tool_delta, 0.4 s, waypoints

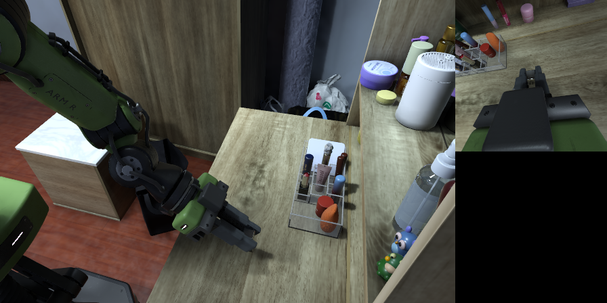R 20 454 289, 79 57 -24, -30 0 -95, 18. Camera 516, -2 67 74, 100 3 0

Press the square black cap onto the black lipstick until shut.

R550445481498500501482
